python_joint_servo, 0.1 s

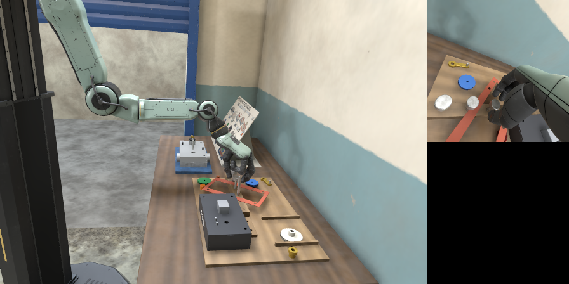R joints -23 12 79 -20 -59 35, 635 183 889, 0 0 -100, 99 -13 0, 34, tips 19 29 149, 30 83 150, 8 83 150, -14 48 79. Torso joints 824. Base. Camera 748 -782 1343, -20 92 -32, 97 23 7
arm.servo_j([-0.393, 0.215, 1.374, -0.352, -1.035, 0.615])
arm.gripper.move(0.034)
arm.move_thumb(0.019, 0.029, 0.149)
arm.move_index(0.030, 0.083, 0.150)
arm.move_middle(0.008, 0.083, 0.150)
arm.move_ring(-0.014, 0.048, 0.079)
torso.move(0.824)
base.move(0.000, 0.000, 0.000)

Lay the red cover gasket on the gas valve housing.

arm.servo_j([-0.393, 0.215, 1.374, -0.354, -1.035, 0.617])
arm.gripper.move(0.031)
arm.move_thumb(0.019, 0.032, 0.149)
arm.move_index(0.030, 0.080, 0.150)
arm.move_middle(0.008, 0.081, 0.150)
